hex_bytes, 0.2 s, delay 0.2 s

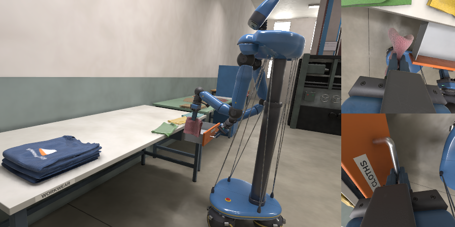R 465 575 1879, -51 81 28, 72 58 -38, 12. L 212 374 1648, -9 99 5, 47 0 88, 9. Base. Camera 1266, 1 20 98, 100 -7 0

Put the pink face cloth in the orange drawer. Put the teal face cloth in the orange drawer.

80088E7A17DC7FD800FF1800800800800800800F30800800800
